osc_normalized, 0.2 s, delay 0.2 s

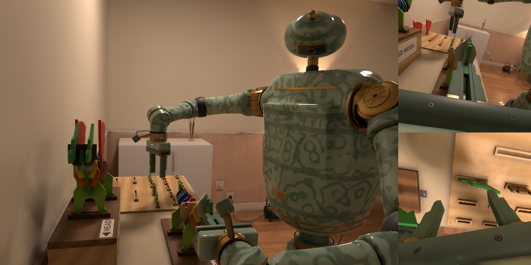R 442 -366 137, 0 0 -100, 21 -98 0, 70. L 462 144 160, -17 -98 1, -98 17 0, 6. Base. Camera 745 693 428, -40 -91 -12, -92 40 4

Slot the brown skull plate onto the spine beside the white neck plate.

[-0.049, -0.272, -0.110, 0.001, 0.002, -0.185, -0.27, 0.000, 0.000, 0.000, 0.000, 0.000, 0.000, 1.00, 0.000, 0.000, 0.000]
